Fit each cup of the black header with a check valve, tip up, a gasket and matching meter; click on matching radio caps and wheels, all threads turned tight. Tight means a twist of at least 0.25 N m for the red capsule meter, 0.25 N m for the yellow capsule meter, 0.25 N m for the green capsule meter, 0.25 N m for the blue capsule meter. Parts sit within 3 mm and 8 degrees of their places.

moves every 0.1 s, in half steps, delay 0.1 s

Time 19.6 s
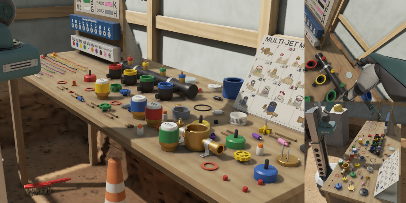C518 R483529665500600500563500578096t515488623i521606624m504606625e414454573

hold
Rm500498500
Ri498500500m500481499
Ri496500500m500456485
Ri495500500m501444462
Rm502458456
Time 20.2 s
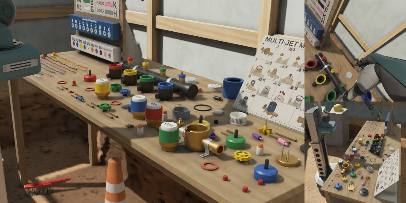C518 R483529665500600500563500578086t515488623i518605624m504574618e414454573

Ri498500500m502481468
hold
Rm501498493
Rt500501500i499499500m500500495
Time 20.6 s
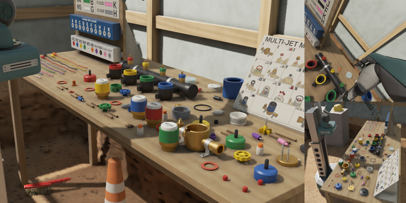C518 R483529665500600500563500578072t515488623i516605624m506544579e414454573

R506504488500502500500t500511501i499489501
R517512473500504500500t500514501
R531522451499508498500t500515501i500485501
R541530431500514500500t500513500i500487500
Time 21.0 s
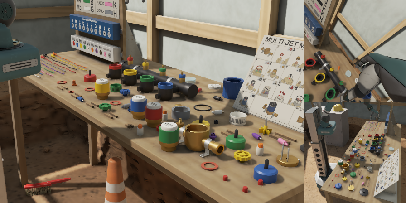C518 R484530663500600500564500577058t515497624i515596625m506544574e414454573

R551538414500518500500t500513500i500487500
R558542403500520500500t500513500i500489500
R564546397500522500500t500512500i500488500
R564546394500522500500t500510500i500488500
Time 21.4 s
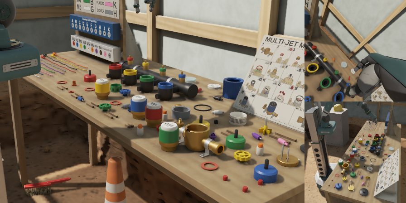C518 R495539644500600500574500567032t515514624i515579625m506544574e416453567

R564546394500522500500t500509500i500488500
R564544394500522500500t500509500i500495500
R564546394500524500500t500508500i500495500
R566546393500524500500t500503500i500496500
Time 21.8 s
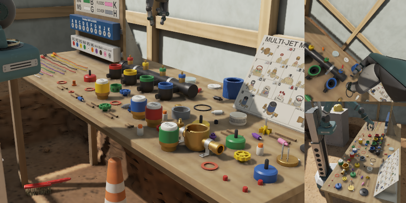C518 R506547626500600500583500556016t515524625i515568625m506544574e420453563

R563546393498522501500t500499500i500499500
R563544393499522498500t501510497i502489497m500500499
R563546393499522498500t500502499i500497499m500499500
R564546394500524500500t500510497i501490497m500500498
